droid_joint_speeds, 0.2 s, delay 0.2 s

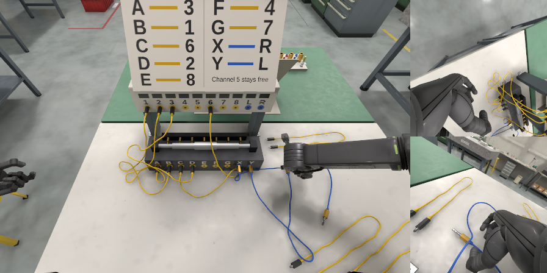R joints 81 52 -126 107 -138 74 -10, 455 -313 56, 26 16 -95, 6 -99 -15, 24, tips 13 14 91, 13 64 91, 5 36 62, -8 33 55, -18 32 50. L joints 104 107 -119 97 -51 68 -95, 357 442 239, 36 -92 -17, 0 -18 98, 23, tips 14 -15 91, 14 -64 92, 6 -37 62, -8 -34 55, -18 -33 50. Torso joints 865. Base. Head 0 53. Camera 127 1 677, 61 0 -80, 0 -100 0

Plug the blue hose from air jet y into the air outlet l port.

[0.00, 0.00, 0.00, -0.01, 0.00, 0.00, 0.00, 0.71, 0.000, 0.000, 0.000, 0.000, 0.000, 0.000, 0.000, 0.000, 0.000, 0.000, 0.000, 0.000, 0.000, 0.000, 0.000, 0.00, -0.01, 0.00, 0.00, 0.00, 0.00, 0.00, 0.71, 0.000, 0.000, 0.000, 0.000, 0.000, 0.000, 0.000, 0.000, 0.000, 0.000, 0.000, 0.000, 0.000, 0.000, 0.000, 0.000, 0.000, 0.000, 0.00, 0.00, 0.00]
